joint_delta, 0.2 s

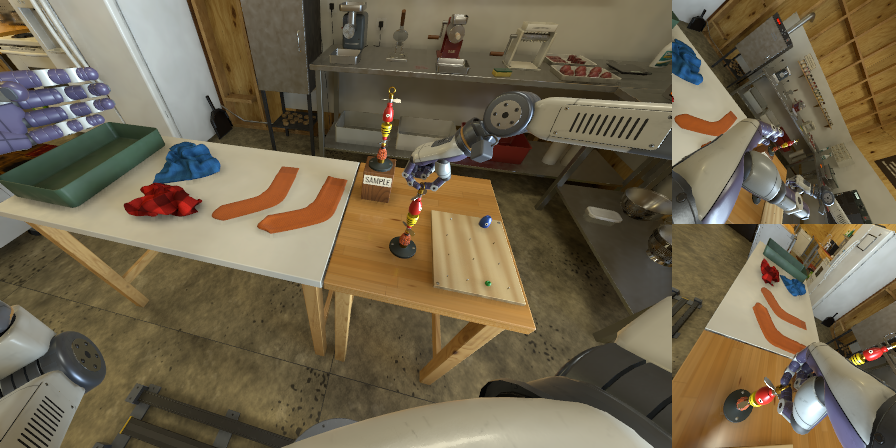R joints -33 110 29 107 117 -44 -21, 514 -336 1020, 0 1 -100, 75 66 1, 0, tips 13 38 105, 19 52 108, 7 44 67, -9 40 59, -21 40 54. L joints 48 21 17 119 83 -92 93, 480 184 1299, -4 -100 7, -98 6 20, 96, tips 15 12 123, 21 -106 124, 4 -106 125, -13 -107 122, -28 -104 102. Torso joints 675. Camera 128 -20 1387, 66 -19 -73, -27 -96 0

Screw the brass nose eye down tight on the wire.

R504498499500496496499504t504493501i499509500m500500504r499500504l500499503 L500500500501500500501500
